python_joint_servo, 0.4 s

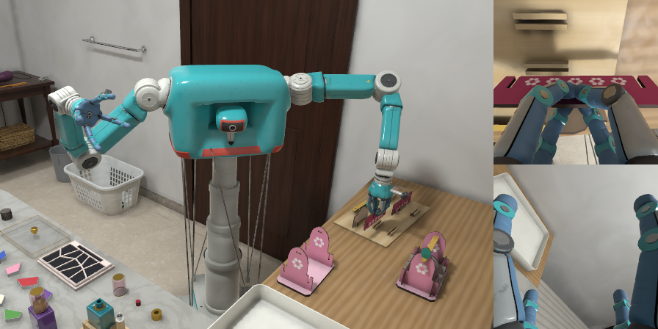R joints -3 44 52 132 -80 67 -126, 359 -412 482, 83 56 -7, 55 -76 35, 126, tips 0 -73 123, 72 0 123, 0 72 123, -72 0 123. L joints 65 89 -104 105 -93 46 16, 344 496 87, 1 0 -100, 97 -24 1, 2, tips 0 6 122, 7 0 123, 0 -9 123, -9 0 123. Torso joints 545. Base. Camera 1455 -329 853, -87 25 -42, 26 97 4
right.servo_j([-0.053, 0.775, 0.900, 2.301, -1.389, 1.173, -2.202])
right.gripper.move(0.126)
right.move_thumb(0.000, -0.073, 0.123)
right.move_index(0.072, 0.000, 0.123)
right.move_middle(0.000, 0.072, 0.123)
right.move_ring(-0.072, 0.000, 0.123)
left.servo_j([1.135, 1.554, -1.822, 1.840, -1.627, 0.798, 0.287])
left.gripper.move(0.002)
left.move_thumb(0.000, 0.006, 0.122)
left.move_index(0.007, 0.000, 0.123)
left.move_middle(0.000, -0.009, 0.123)
left.move_ring(-0.009, 0.000, 0.123)
torso.move(0.545)
base.move(0.000, 0.000, 0.000)

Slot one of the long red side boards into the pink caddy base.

right.servo_j([-0.060, 0.759, 0.895, 2.303, -1.391, 1.174, -2.218])
left.servo_j([1.249, 1.374, -1.775, 1.842, -1.639, 0.933, 0.524])
left.gripper.move(0.000)
left.move_thumb(0.000, -0.022, 0.096)
left.move_index(-0.032, 0.000, 0.079)
left.move_middle(0.000, 0.030, 0.080)
left.move_ring(0.031, 0.000, 0.079)
torso.move(0.551)
